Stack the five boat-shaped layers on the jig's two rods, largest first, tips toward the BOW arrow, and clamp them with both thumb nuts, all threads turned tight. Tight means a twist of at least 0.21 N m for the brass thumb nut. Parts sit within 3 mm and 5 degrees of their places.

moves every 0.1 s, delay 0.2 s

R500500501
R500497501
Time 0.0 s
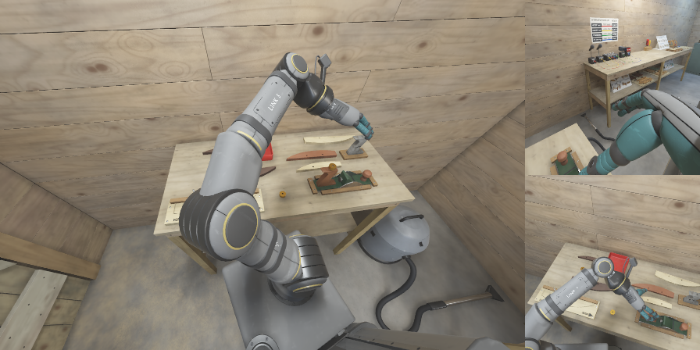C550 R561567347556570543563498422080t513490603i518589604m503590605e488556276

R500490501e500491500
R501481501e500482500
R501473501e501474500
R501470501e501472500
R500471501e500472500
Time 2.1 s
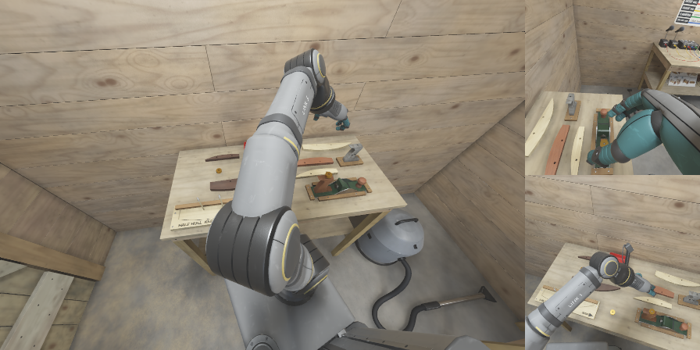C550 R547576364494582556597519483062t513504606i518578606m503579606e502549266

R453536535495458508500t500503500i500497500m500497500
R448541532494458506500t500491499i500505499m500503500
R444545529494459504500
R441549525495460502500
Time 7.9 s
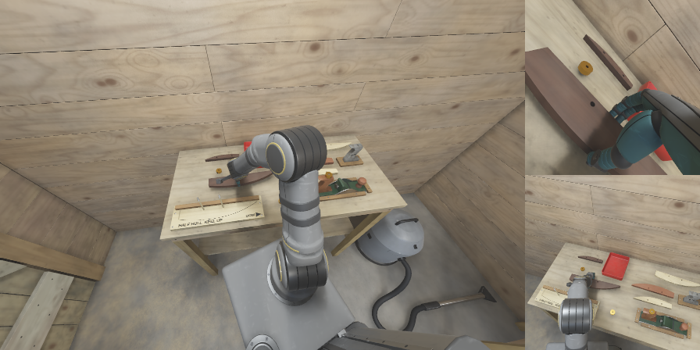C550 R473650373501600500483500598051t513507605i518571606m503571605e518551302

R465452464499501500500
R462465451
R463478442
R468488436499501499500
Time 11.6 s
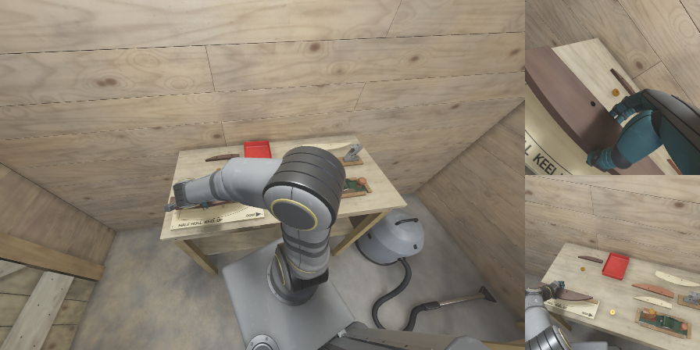C550 R451638335504600500484500599051t513507605i518570606m503571605e515546283

R501506500
R500505500
R500505501
R500505501
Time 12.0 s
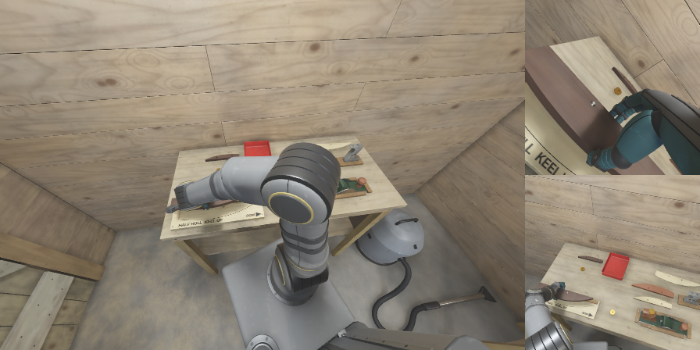C550 R451640334504600500485501599051t513507605i518570606m503571605e515546284

R501506501
R501506501e499502510
Re500502509
R501502501
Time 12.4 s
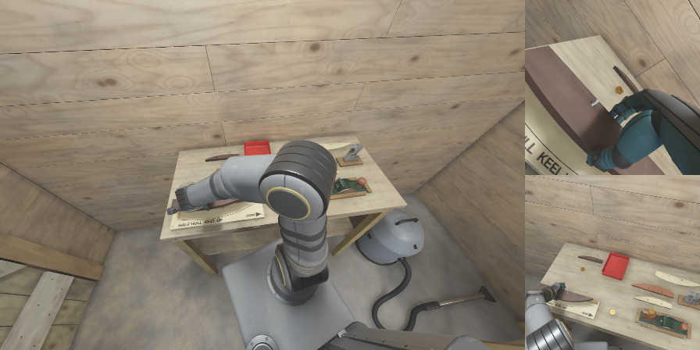C550 R451642334504600500484500599051t513507605i518570606m503571605e514547286

hold
hold
R500500500
hold
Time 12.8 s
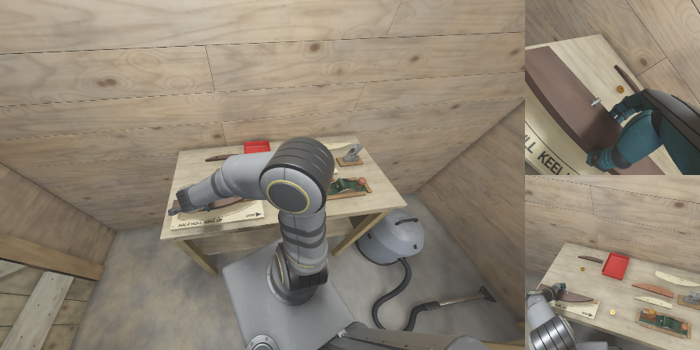C550 R451643334504600500485500599051t513507605i518570606m503571605e514547288

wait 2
R501507501
R501516501
R501525501
R500530501
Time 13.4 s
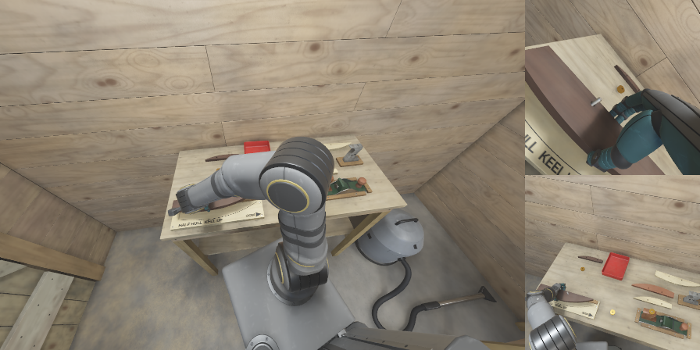C550 R451644334504600500484500599051t513507605i518570606m503571605e514547290

R500528501
R500524501
R501517501
R501511500
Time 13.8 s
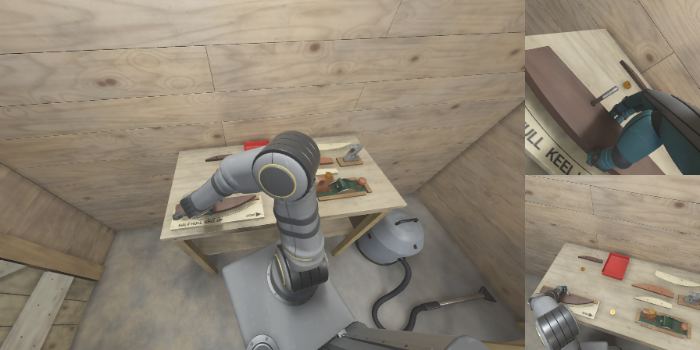C550 R451654335504600500485501599051t513507605i518570606m503571605e510551298

R501506500
hold
hold
hold
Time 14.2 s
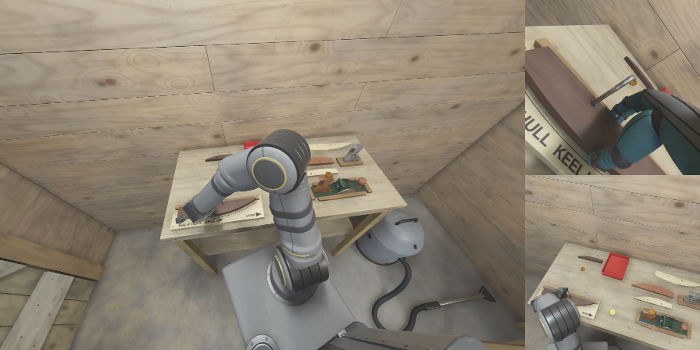C550 R451657334504600500484500599051t513507605i518570605m503571606e509552300

Rt500515499i499491500m501494499
Rt500505500i500497500m500498500
Rt500499500i500501500m500501500
Rt500499500i500501500
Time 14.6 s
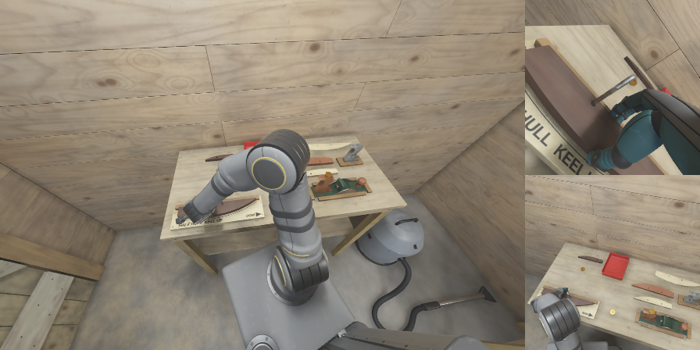C550 R451657334504600501484500599051t513507605i518571606m504571606e509552300

Rt500499500i500502500m500502500
Rt500498500i500503500m500503500
Rt500495500i500507500m500507500
Rt500494500i500509500m500509500
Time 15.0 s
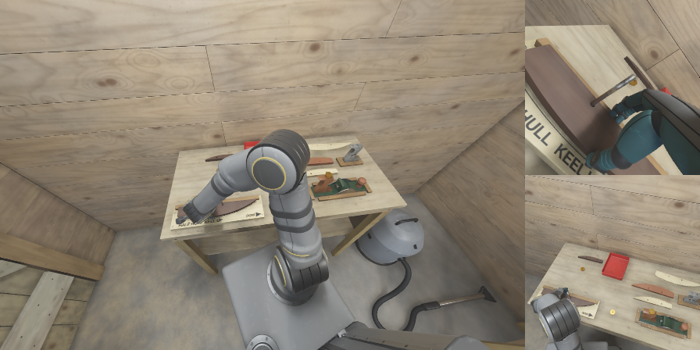C550 R451657334504600500484500599054t513505605i518572606m504572606e509552300

Ri500509500m500508500
Rt499498500i500504500m500506500
R500499501i500499500
R500489501
